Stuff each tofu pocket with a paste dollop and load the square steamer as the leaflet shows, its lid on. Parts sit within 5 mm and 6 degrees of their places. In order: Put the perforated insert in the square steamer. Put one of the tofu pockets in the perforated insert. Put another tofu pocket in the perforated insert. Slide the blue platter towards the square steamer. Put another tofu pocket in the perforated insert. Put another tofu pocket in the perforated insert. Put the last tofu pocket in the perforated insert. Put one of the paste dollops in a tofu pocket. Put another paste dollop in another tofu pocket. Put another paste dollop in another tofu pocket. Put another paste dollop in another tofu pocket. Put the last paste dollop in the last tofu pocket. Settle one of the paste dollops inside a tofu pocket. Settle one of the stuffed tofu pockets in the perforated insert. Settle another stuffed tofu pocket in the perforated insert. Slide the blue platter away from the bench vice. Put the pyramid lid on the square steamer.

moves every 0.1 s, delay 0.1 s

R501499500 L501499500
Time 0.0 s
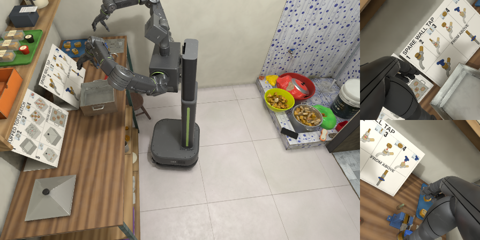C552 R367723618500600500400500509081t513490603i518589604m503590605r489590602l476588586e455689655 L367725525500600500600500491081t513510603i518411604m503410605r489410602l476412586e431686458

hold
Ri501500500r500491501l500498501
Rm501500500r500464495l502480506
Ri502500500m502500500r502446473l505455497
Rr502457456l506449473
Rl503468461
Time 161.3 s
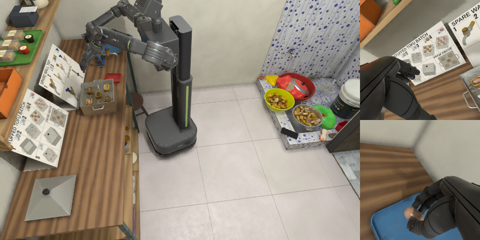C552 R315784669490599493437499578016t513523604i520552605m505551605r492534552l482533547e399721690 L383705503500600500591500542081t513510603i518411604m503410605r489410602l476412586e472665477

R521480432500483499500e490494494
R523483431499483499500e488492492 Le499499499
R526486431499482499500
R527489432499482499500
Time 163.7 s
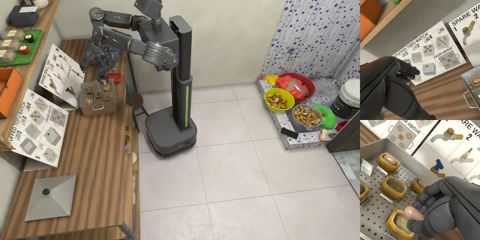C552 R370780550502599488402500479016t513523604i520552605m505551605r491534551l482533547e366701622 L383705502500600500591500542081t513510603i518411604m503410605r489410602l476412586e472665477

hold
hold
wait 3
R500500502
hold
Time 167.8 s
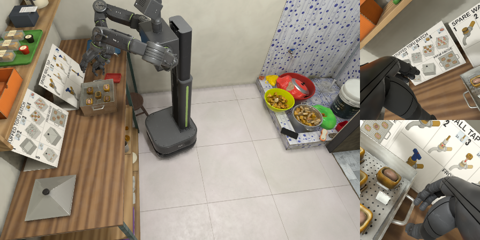C552 R359777572501599489401499486030t513518604i520561605m505561605r491534555l482533550e369700644 L383705503500600500591500542081t513510603i518411604m503410605r489410602l476412586e472665477

R479489569501512501500e530509568
R478489569502512501500e535520570
R478489569502512500500e540531566
R478490570502513500500e545537563
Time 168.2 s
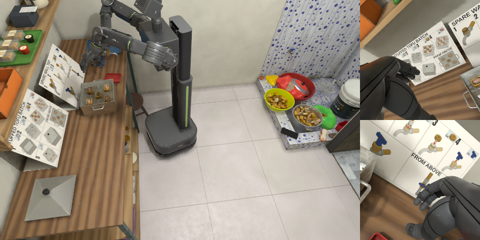C552 R351774594499599489400499500030t513518604i520561605m505561605r491534555l482533550e378702667 L383705503500600500591500542081t513510603i518411604m503410605r489410602l476412586e472665477

R478490570502513500500e547538554
R478490570502513501500
R478490570502513501500
R478489570502513501500
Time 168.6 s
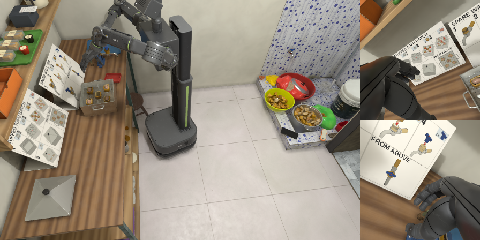C552 R344771617498600491401499514030t513518604i520561605m505561605r491534555l482533550e394715687 L383705503500600500591500542081t513510603i518411604m503410605r489410602l476412586e472665477

R478489570502513501500
R479489570502513501500
R479489570502513501500
R478489570503513500500
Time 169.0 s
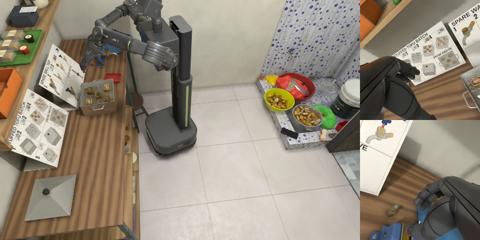C552 R337767640496600492404498528030t513518604i520561605m505561605r491534555l482533550e408723695 L383705503500600500591500542081t513510603i518411604m503410605r489410602l476412586e472665477

R478489569503513500500
R478489569502512500500
R478489569502512501500
R478488570502513501500
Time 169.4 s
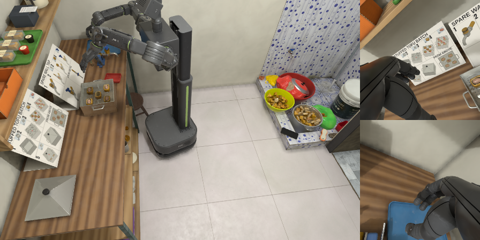C552 R329764663495600495409498541030t513518604i520561605m505561605r491534555l482533550e415726698 L383705503500600500591500542081t513510603i518411604m503410605r489410602l476412586e472665477

R479488569502513501500
R478488569502513501500
R478488568502513500500
R479489569503513500500
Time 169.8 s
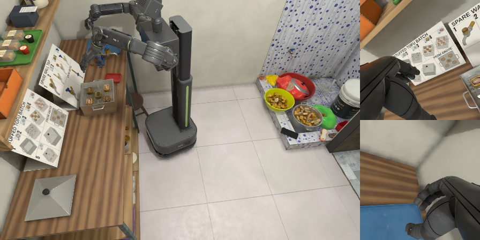C552 R322761686495600496416497554030t513518604i520561605m505561605r491534555l482533550e416726699 L383705503500600500591500542081t513510603i518411604m503410605r489410602l476412586e472665477

R481490568503514500500
R492499562502517500500
R505508553502521500500
R522520536502523500500
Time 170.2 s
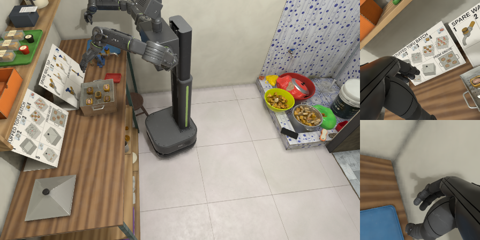C552 R316759708495600499426497567030t513518604i520561605m505561605r491534555l482533550e412723697 L382705503500600500591500542081t513510603i518411604m503410605r489410602l476412586e472665477

R536530520501525499500e519511506
R545537507501525499500e526511508
R550541500500525499500e526506508
R552542497500525498500e526495508
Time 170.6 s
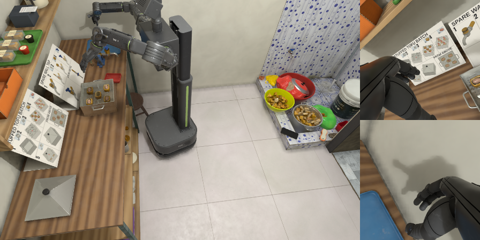C552 R327770715496600501447497585030t513518604i520561605m505561605r491534555l482533550e417726699 L383705503500600500591500542081t513510603i518411604m503410605r489410602l476412586e472665477

R553543497499525498500e520489506
R553544497499525498500e515483505
R552545497498524498500e509481503
R550546497498523498500e502479501 Le499499500
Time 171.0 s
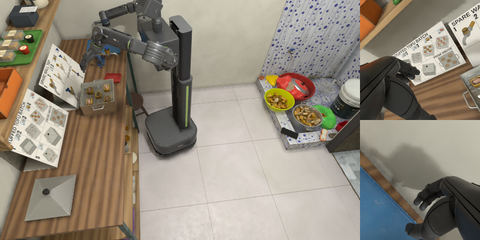C552 R345784714498600502473498596030t513518604i520561605m505561605r491534555l482533550e425723701 L383705503500600500591500542081t513510603i518411604m503410605r489410602l476412586e472665477

R545544497498521498500e495481499 Le499500500
R535538498499516498500e489486497
R523530498499511499500
R513518498
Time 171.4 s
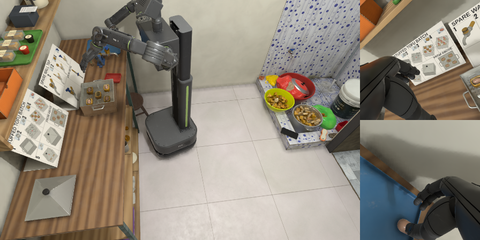C552 R358798713499600500495500600030t513518604i520561605m505561605r491534555l482533550e425717701 L383705503500600500591500542081t513510603i518411604m503410605r489410602l476412586e472665477

hold
hold
R502500500
hold
hold
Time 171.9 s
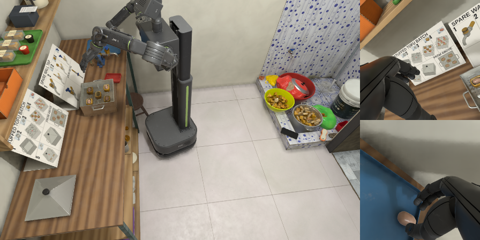C552 R360802713500600500499500600030t513518604i520561605m505561605r491534555l482533550e424716701 L383705503500600500591500542081t513510603i518411604m503410605r489410602l476412586e472666477

R501501500500496500500
R502504500500492500500
R502510500500488500500
R503514500500488500500
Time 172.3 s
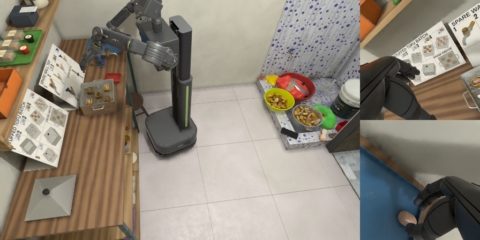C552 R360803713500600500493500600030t513518604i520561605m505561605r491534555l482533550e424716701 L383705503500600500591500542081t513510603i518411604m503410605r489410602l476412586e472666477

R502516501500490500500
R502514501
R501509500
hold
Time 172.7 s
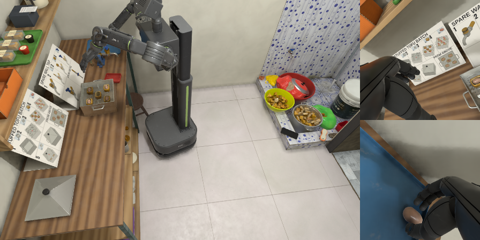C552 R361808714500600500483500599030t513518604i520561605m505561605r491534555l482533550e423716701 L383705503500600500591500542081t513510603i518411604m503410605r489410602l476412586e472666477

hold
Rt500503500i500498500m500497500
Rt500505500i500496500m500495500
Ri500496500m500495500
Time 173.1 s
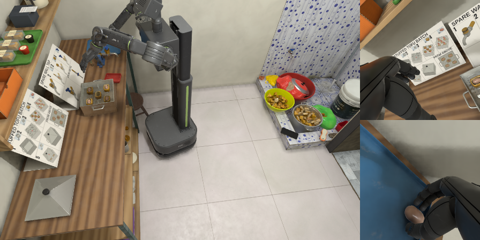C552 R361809713500600500483500599028t513519604i520560605m505559605r491534555l482533550e423717701 L383705503500600500591500542081t513510603i518411604m503410605r489410602l476412586e472666477

Rt500504500i500496500m500494500
Rt500504500i500496500m500494500
Ri500496500m500494500
Rt499499500i500496500m500500499
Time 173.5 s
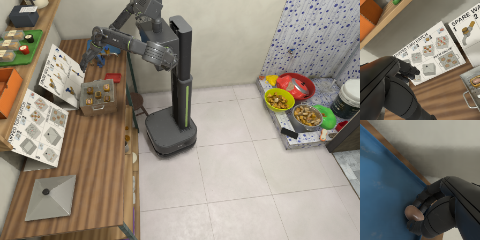C552 R361809713500600500483500599019t513523605i520555605m505554606r491534555l482533550e423717701 L383705503500600500591500542081t513510603i518411604m503410605r489410602l476412586e472666477

Ri500495500
Rt500505499i499499500m500496499
Rt501507498m500495499r500500498l500500499
R501498499t501507499l500500498
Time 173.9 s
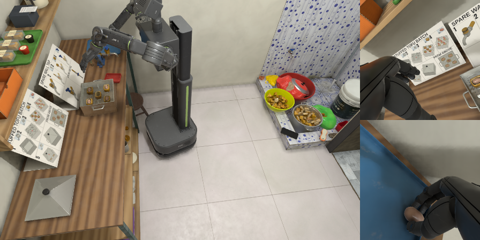C552 R361809713500600500483500599018t512522605i520553606m505552605r491534555l482533550e423717701 L383705503500600500591500542081t513510603i518411604m503410605r489410602l476412586e472666477

R499491498501499500500t501505499m500497499r500500497
R496482495501497501500i500499499l500500498
R489473488501492502500t500504499
R482468480501487504500
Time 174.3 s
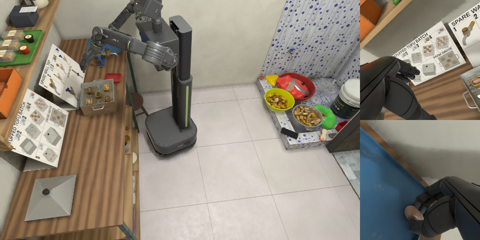C552 R360806712500600500481500598017t513524604i520554605m506552606r491534552l482533547e423716701 L383705503500600500591500542081t513510603i518411604m503410605r489410602l476412586e472666477

R476467473502482505500
R471470469502479506500
R469473468502477507500
R468477467501477507500
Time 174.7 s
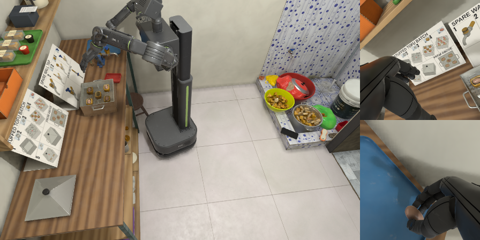C552 R351796704494600502462496592016t513524604i520554605m506552606r491534552l482533547e426715701 L383705503500600500591500542081t513510603i518411604m503410605r489410602l476412586e472666477

R469479466500477507500
R469480465500477507500
R470481461500476507500
R471481456500476506500
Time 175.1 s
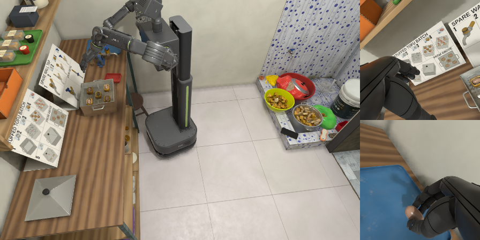C552 R340789693487599500439492579016t513524604i520554605m506552606r491534552l482533547e424715701 L383705503500600500591500542081t513510603i518411604m503410605r489410602l476412586e472666477

R474480449500476505500
R476480444501477504500
R479480439501478503500
R482481435502479502500
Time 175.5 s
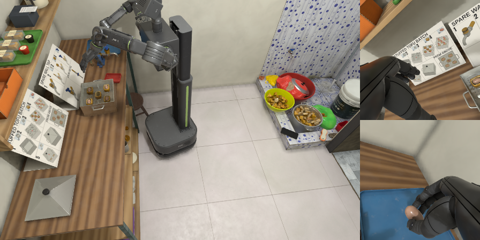C552 R330783676482598496421488560016t513524604i520554605m506552606r491534552l482533547e420716700 L383705503500600500591500542081t513510603i518411604m503410605r489410602l476412586e472666477

R485482433503480501500
R488483432503480500500
R491484431504482500500t499503499m499496498
R494484430504483500500
